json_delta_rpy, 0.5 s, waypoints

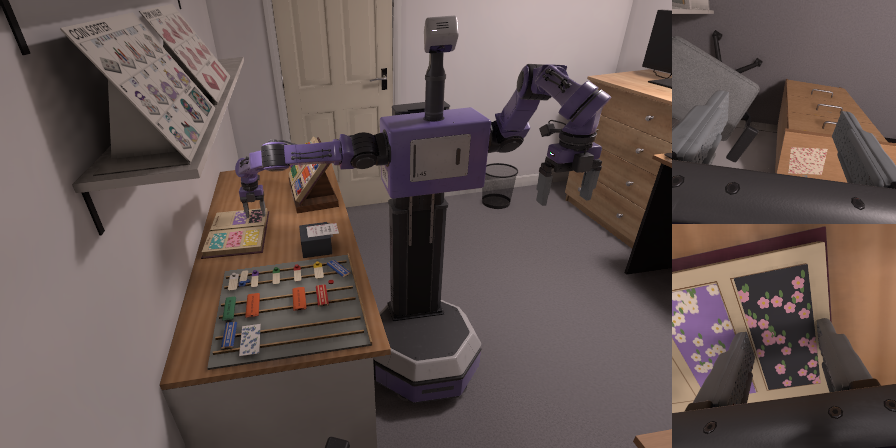R -210 -679 38, 0 0 -100, 5 100 0, 58. L 588 139 410, 0 0 -100, 0 100 0, 94. Base. Camera 1396 -439 884, -86 5 -51, 11 99 -8

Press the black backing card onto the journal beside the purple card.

{"right": {"position": {"x": -0.9, "y": -0.5, "z": 5.7}, "rotation": {"roll": -0.1, "pitch": -0.1, "yaw": 0.0}}}
